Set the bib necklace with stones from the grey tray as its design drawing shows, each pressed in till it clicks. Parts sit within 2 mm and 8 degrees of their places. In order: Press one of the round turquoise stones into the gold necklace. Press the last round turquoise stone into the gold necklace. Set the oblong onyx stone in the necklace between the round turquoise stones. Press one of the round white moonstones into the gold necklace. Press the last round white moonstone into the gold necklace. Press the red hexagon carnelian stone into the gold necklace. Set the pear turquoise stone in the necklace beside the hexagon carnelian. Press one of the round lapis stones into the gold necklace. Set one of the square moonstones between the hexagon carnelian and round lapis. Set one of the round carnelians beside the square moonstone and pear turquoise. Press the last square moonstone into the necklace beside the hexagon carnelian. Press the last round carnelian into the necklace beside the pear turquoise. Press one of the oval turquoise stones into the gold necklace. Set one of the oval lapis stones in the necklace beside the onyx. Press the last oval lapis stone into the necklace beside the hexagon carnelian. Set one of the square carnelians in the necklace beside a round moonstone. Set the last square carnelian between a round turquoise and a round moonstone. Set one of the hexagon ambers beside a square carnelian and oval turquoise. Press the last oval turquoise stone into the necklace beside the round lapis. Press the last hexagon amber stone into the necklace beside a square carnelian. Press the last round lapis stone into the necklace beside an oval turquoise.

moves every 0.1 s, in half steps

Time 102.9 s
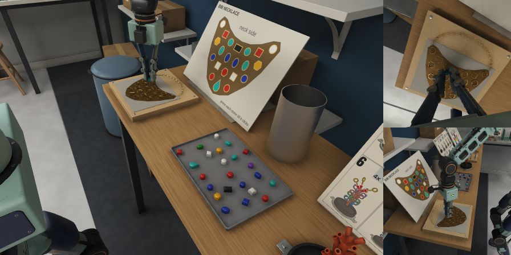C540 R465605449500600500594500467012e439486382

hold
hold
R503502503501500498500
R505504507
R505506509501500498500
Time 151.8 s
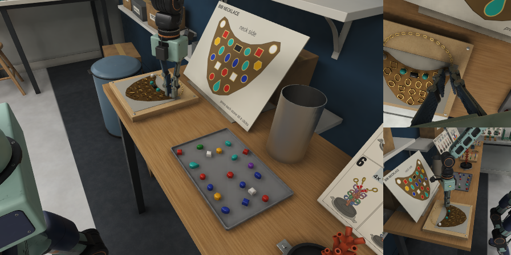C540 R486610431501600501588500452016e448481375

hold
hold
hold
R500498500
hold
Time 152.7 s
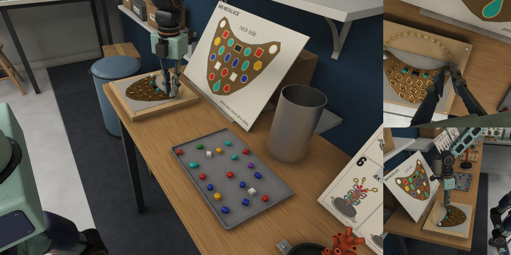C540 R486607431501600501588500452019e448480374

R513466475
R523466454
R534468434498502499500
R541472422
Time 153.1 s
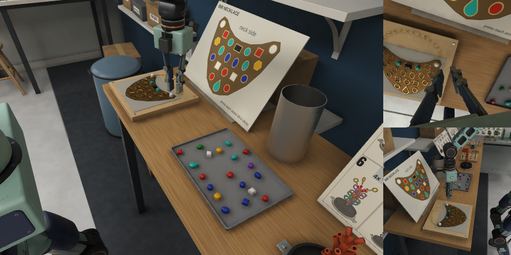C540 R490600421502600501587499451021e449473367

R546474413
R547478409
R546480408499502502500
R546486408
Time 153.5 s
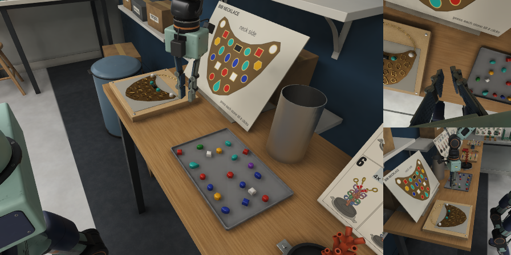C540 R500595402501600501587499450021e453465356

R548492408
R547500409500502500500
R547506409
R547514409
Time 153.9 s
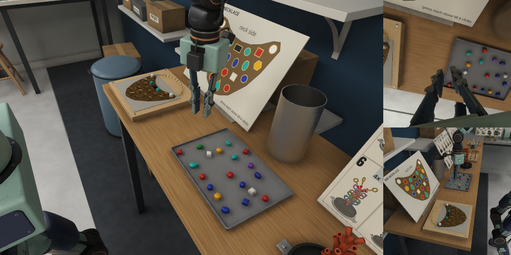C540 R510594381501600501586500449021e458462346

R549518410498502499500e528502476
R546522411e529506477
R546526411
R543532417
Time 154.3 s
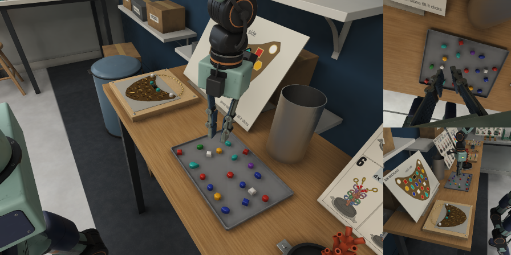C540 R520599362501600501586499449021e466463340

R537536427497502500500
R528536448
R519536464500502500500
R510528482
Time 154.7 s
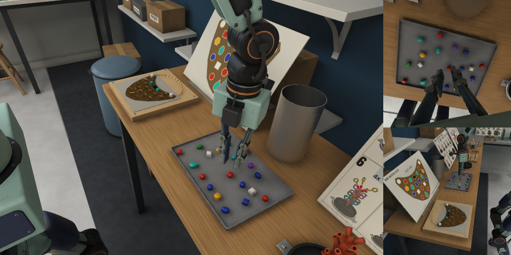C540 R527607349501600500585499448021e474467336

R504520493
R499510502
R499506502
R500502500
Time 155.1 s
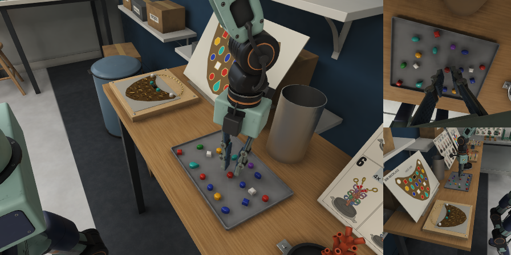C540 R527610348501600500585499447021e476469336

hold
hold
R500508500500502500500
R500516500500506500500
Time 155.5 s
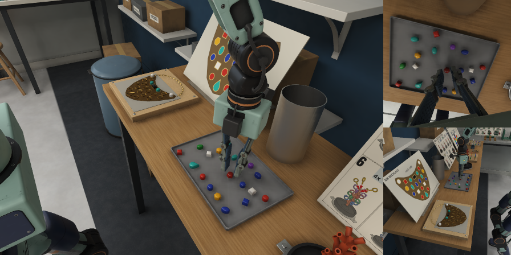C540 R527611348501600500585499447021e476469336

R500518500
R500514500
R500510500
R500508500
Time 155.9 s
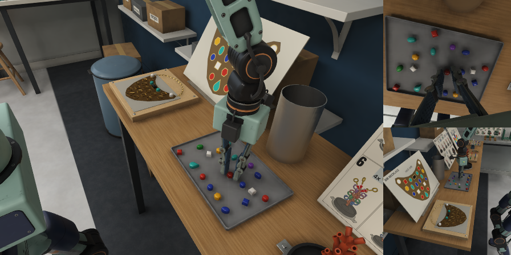C540 R527614348501600500584499445021e478471337

hold
R500502500
R500502500500500500479
hold
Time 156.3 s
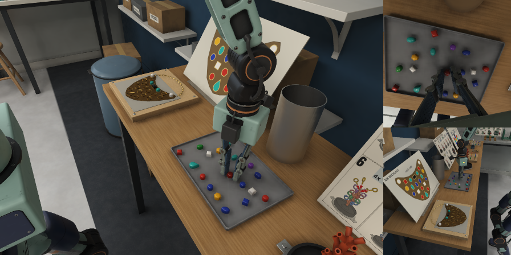C540 R527615348501600500584499445015e479472337

hold
hold
hold
hold
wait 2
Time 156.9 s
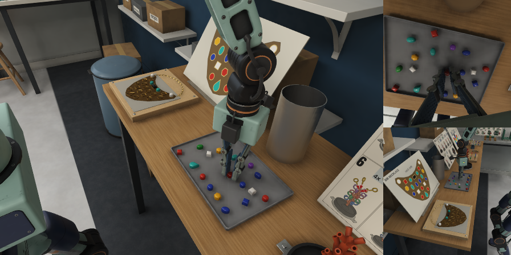C540 R527615348501600500584499445013e479472337

R500492500
R500484500
R500476500
R497470503
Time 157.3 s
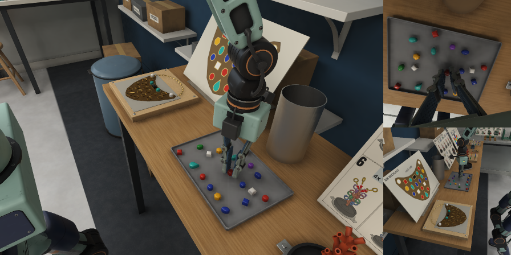C540 R527612348501600500584499445013e477470336

R490466512
R480464525
R464466543
R452466561500498500500
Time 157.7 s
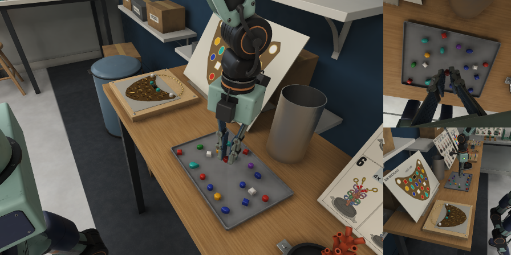C540 R523604354501600500584499445013e470465337

R440468575
R433470580499498502500
R432472584
R432474584500498500500
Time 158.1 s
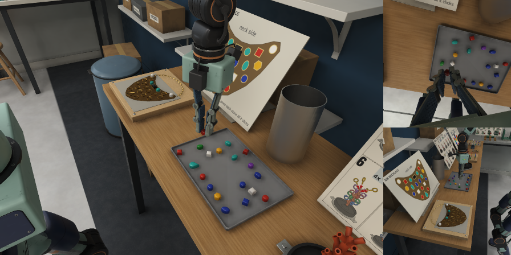C540 R509597371501600500584499446013e458460343

R432478584
R432482584502498501500
R431488589e459502534
R431492589502498501500
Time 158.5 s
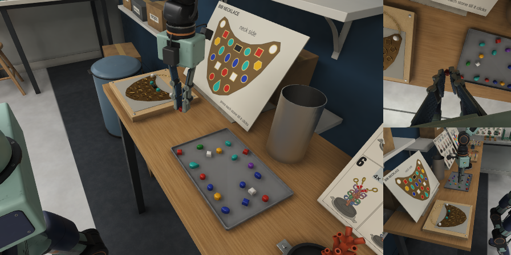C540 R494593390501600500585499447013e449459350

R429498589500496500500
R431502586
R431508586502498501500
R430512587502498501500
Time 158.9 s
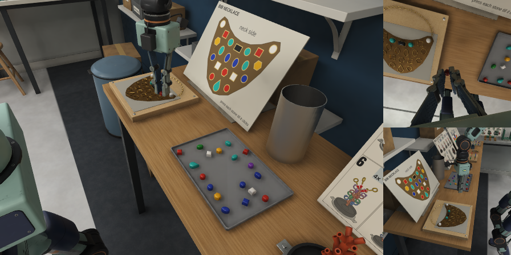C540 R479593409501600500586499449013e441462358

R431514589
R432518584500498500500
R436522580502498501500
R444526570502498501500
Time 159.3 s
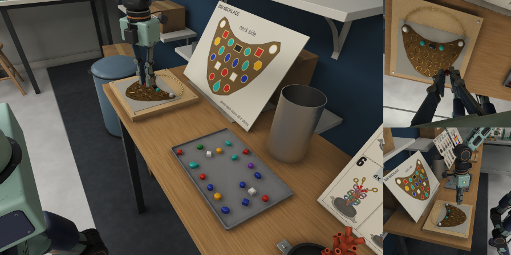C540 R465597428501600500587499450013e435469369

R457532555
R471534538503498500500
R485528518
R494520508
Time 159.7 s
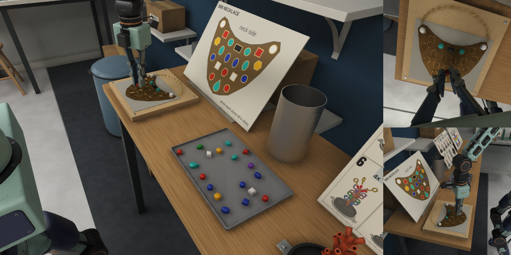C540 R458604437501600501587499451013e433476375

R499512502
hold
R501502498
hold
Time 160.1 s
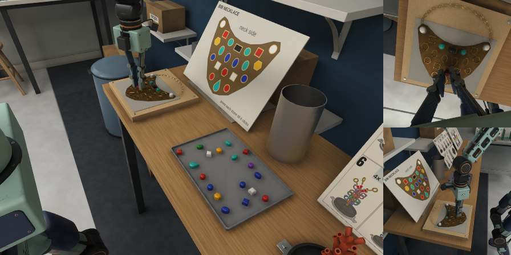C540 R457606437501600501587500451013e433477376

hold
hold
R500506503
R500512503
R500514503
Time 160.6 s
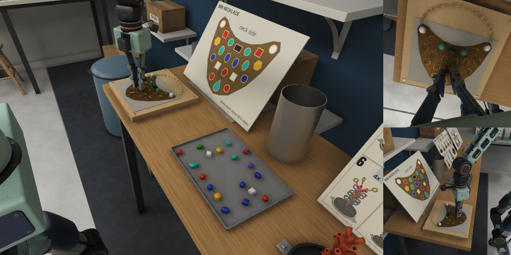C540 R457607438501600501587500451013e433478377

R502510501
R500508500
R500506500
R498508499
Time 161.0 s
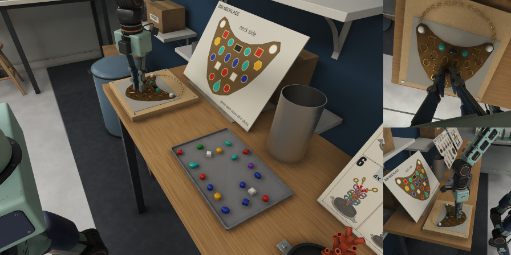C540 R458609438501600501587500451013e434479377

R500512500
R500516500
R500522500
R500524500
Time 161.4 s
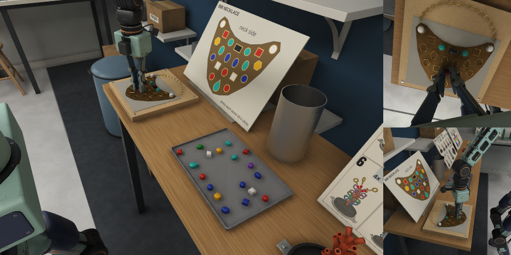C540 R457609438501600501587500451013e434479378

R500526500
hold
hold
R500514500
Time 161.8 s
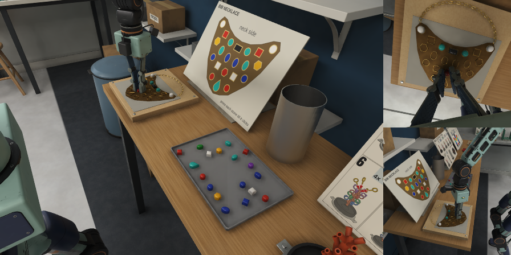C540 R458610438501600501587500451013e434479378

R500506500
R500500500
R500496500
R500494500
hold
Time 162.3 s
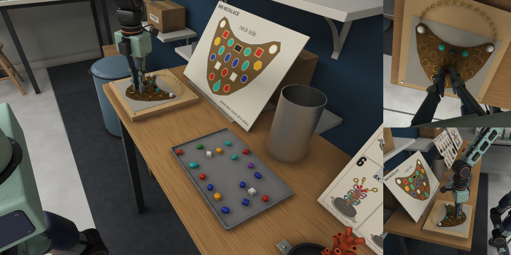C540 R457610438501600501587500451013e434479378

hold
R500496500500500500510
R500498500500500500504
hold
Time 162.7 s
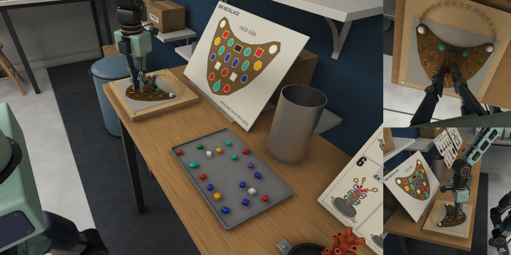C540 R458609438501600501587500451017e434479377

hold
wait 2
R500500500
R500496500
R501488498
